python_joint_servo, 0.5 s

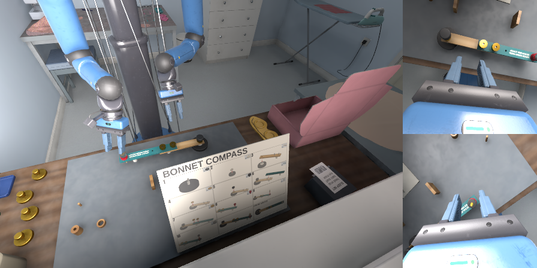R joints -9 -23 124 -19 -85 -130, 358 -244 138, 31 -28 -91, -67 -74 0, 42. L joints -53 -22 122 -20 -78 -137, 321 23 143, 49 -9 -87, -17 -98 0, 38. Torso joints 752. Base. Camera 855 -206 689, -54 38 -75, 53 85 4
right.servo_j([-0.157, -0.398, 2.159, -0.329, -1.485, -2.265])
right.gripper.move(0.042)
left.servo_j([-0.919, -0.386, 2.138, -0.350, -1.363, -2.393])
left.gripper.move(0.038)
torso.move(0.752)
base.move(0.000, 0.000, 0.000)

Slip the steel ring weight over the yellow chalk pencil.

right.servo_j([0.098, -0.255, 2.056, -0.255, -1.450, -2.516])
right.gripper.move(0.060)
left.servo_j([-0.921, -0.388, 2.139, -0.351, -1.363, -2.390])
